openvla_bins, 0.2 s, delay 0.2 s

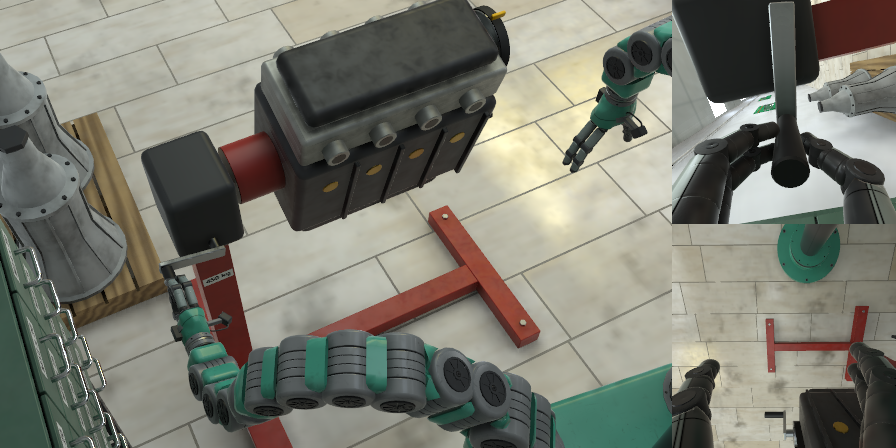R 540 -153 1580, 2 60 80, -88 40 -27, 126, tips 0 -75 146, 12 74 147, -12 74 147. L -344 132 1637, -45 -71 55, -22 68 70, 17, tips 0 23 146, 12 -13 145, -12 -11 143. Camera 2337, -2 -60 -80

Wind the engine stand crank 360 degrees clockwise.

128 128 128 128 128 128 255 128 128 128 128 128 128 128 128 128 145 109 117 105 92 155 4 128 128 128 128 128 128 128 128 128
